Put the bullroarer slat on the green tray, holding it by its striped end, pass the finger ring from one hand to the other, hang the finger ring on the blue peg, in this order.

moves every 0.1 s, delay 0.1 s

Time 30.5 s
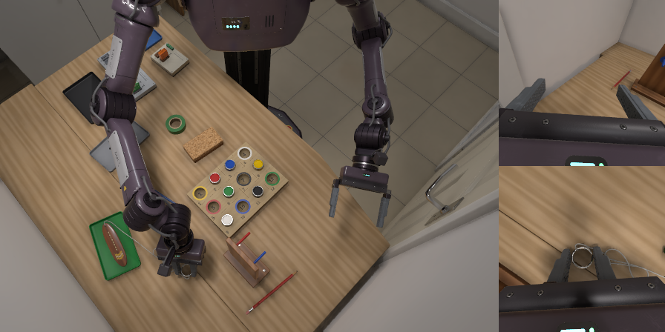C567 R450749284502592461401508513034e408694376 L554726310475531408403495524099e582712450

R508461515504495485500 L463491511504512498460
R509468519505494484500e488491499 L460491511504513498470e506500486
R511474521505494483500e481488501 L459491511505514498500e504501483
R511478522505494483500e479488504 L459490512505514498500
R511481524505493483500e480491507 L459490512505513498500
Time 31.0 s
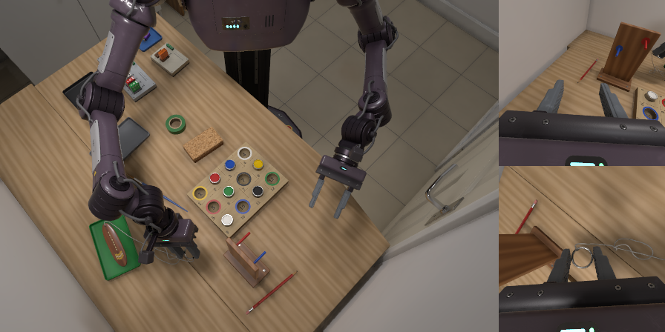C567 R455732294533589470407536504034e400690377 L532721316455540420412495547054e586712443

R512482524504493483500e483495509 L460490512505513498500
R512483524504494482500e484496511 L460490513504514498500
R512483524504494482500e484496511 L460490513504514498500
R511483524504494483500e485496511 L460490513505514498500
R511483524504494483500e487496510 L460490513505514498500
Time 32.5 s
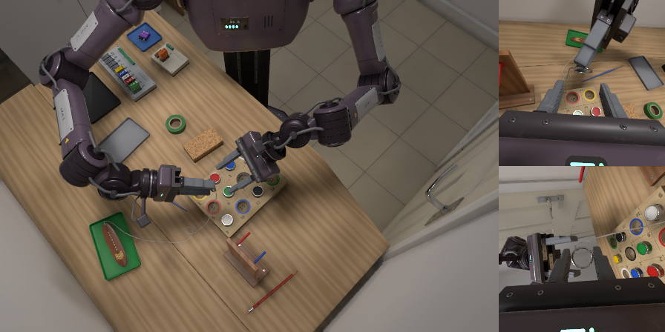C567 R470708327593535505465594498034e380684395 L476708332424559472457486589054e578703394

hold
hold
hold
R502499502
R503499502 L501498502
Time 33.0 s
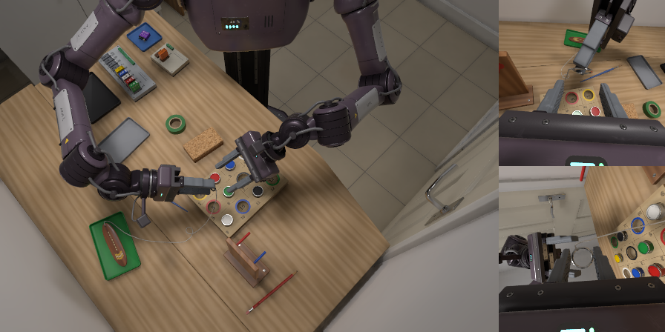C567 R470708327593535506465594498034e380684395 L476708332424559473457486589054e578703394

L502498502
hold
hold
hold
hold
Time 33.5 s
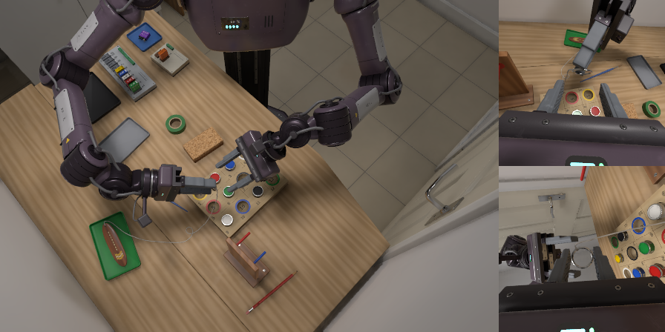C567 R470708327593535506465594498034e380684395 L477708332424559472457486589054e578703394

hold
L492501498
L484503494
L483503492500499500500
L486502494
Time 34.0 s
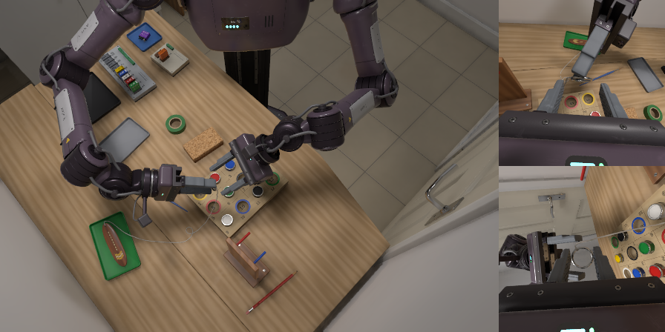C567 R470708327593535505465594498034e380684395 L471709329424559472457486589054e574703391

L492500498
hold
hold
L501499501500500500475
hold
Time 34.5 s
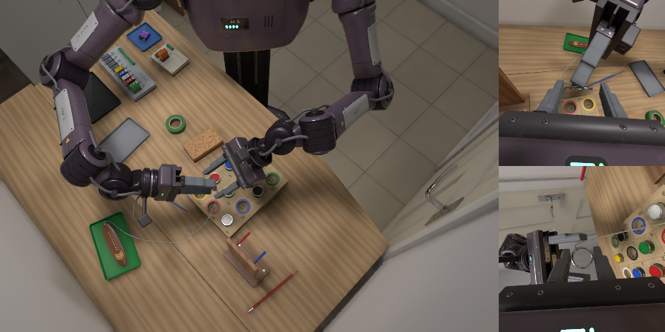C567 R471708327593535505465594498034e380684395 L469709329424559472456486589054e572703390

hold
hold
hold
hold
hold
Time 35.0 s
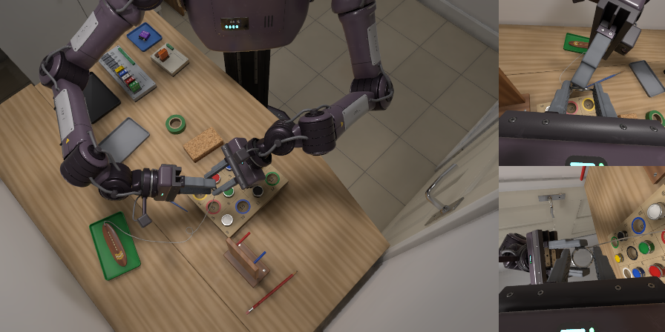C567 R470708327593535506465594498034e380684395 L469709328424559472456486589034e572703390

R501500501 L501500502500500501493
L501500502500500501504
hold
hold
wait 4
R501499501499501500512
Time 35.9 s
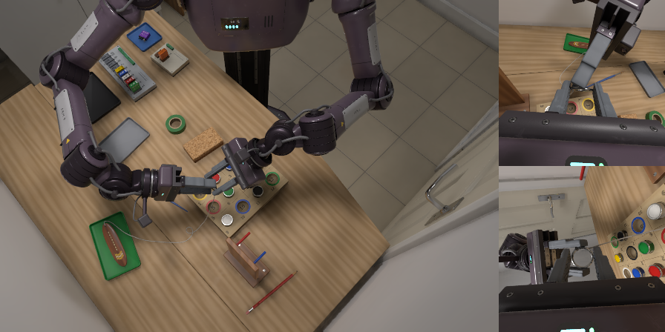C567 R470708327593535506465594498034e380684395 L469709328424558472456486589034e572703391

hold
R501499501500500500500
hold
hold
R497498502
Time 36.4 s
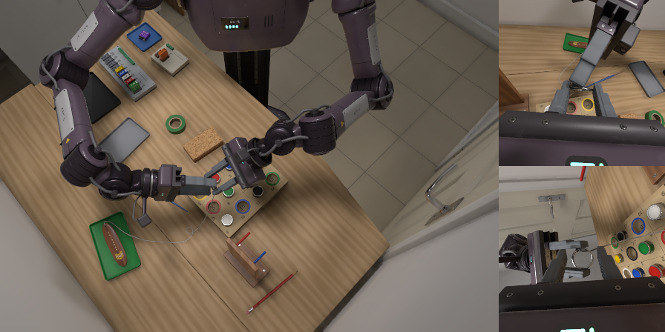C567 R470708327593535505465594498046e380684395 L469709329424558472456485589034e572703391

R490495501
R480491501 L506500497500499499500
R472488500e488481503 L513502490500498497500
R469487499e486476503 L523505482500496495500
R469487500e487475503 L531508474500493493500
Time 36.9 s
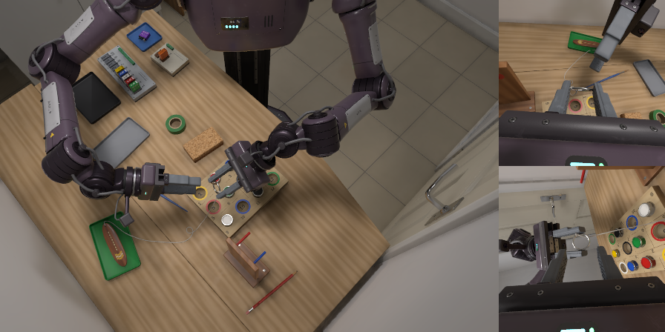C567 R458704326593535505465594498046e374677397 L474711324427561470453487587034e574702389

R474489500e491480501 L537511469500492492500
R483492500 L538514469501492492500
R492496501 L538517469501491492500
R498498502 L537519470500491492500
L535521472500492493500
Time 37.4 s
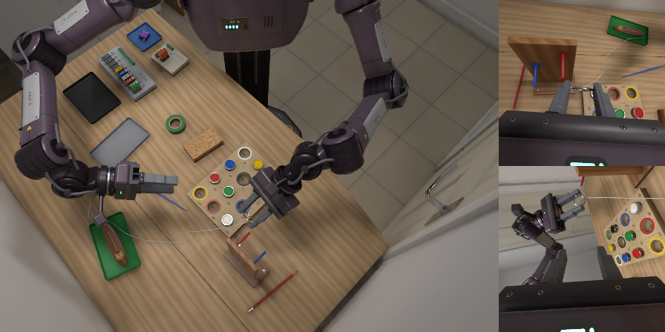C567 R449700326593535505465594498046e371670398 L494719306443572460438494578034e579696386

L532523475500493493500e501497498
L526519480500495494500
L518513487500496496500
L510507493
L504502499
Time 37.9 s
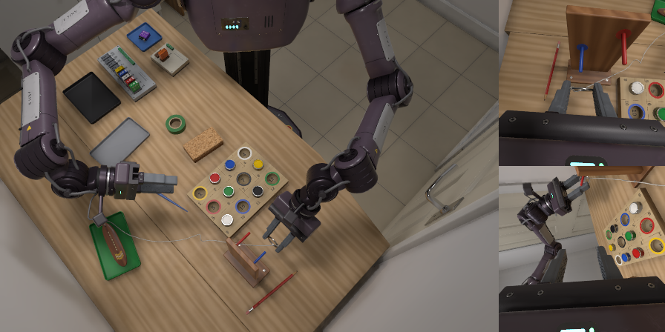C567 R449700326593535505465594498046e371670398 L506729296453577456431500573034e580695386

hold
hold
L501499501
hold
hold
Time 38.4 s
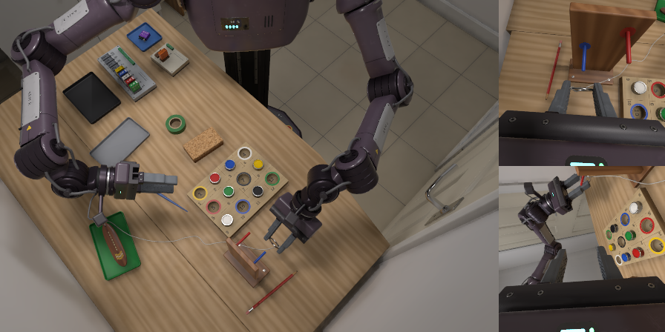C567 R449700326593535505465594498046e371670398 L506729296453577456431500573034e581695386

hold
hold
hold
hold
L496500497
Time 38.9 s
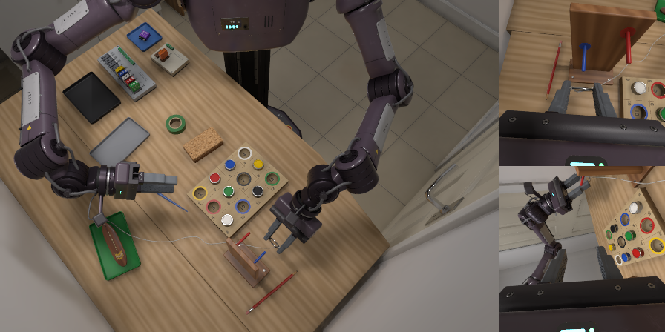C567 R449700326593535505465594498046e371670398 L506729296453577456431500573034e581695386

L490500492
L486501489
L485501487
L485500486
L487501488
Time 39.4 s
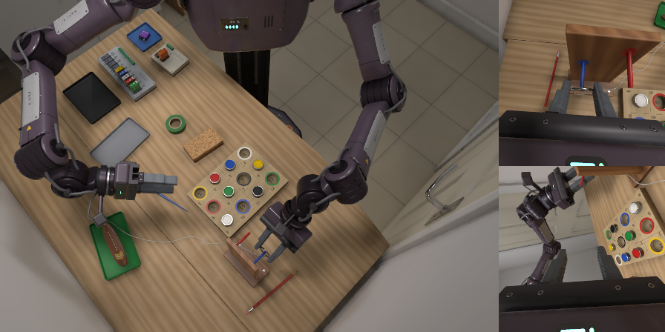C567 R449700326593535505465594498046e371670398 L498729289453577456431500573034e573693380

L492504493
L496505496499500500510
hold
L500500501
hold
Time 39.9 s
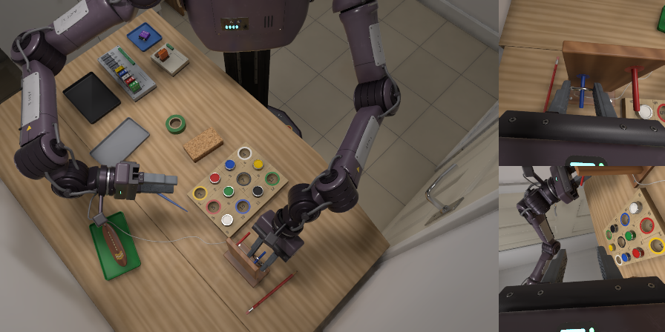C567 R449700326593535505465594498046e371670398 L496731286453576456431500573034e571692378

hold
hold
hold
hold
L502499502
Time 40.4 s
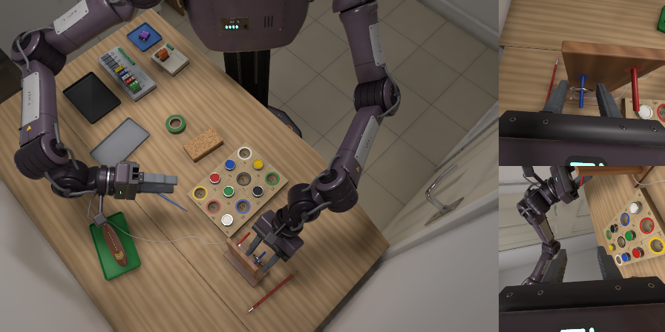C567 R449700326593535505465594498046e371670398 L496732286453577456431500573044e571692378

L507496507
L513492512500500500526
L521487519
L527483526e520505515
L529482528
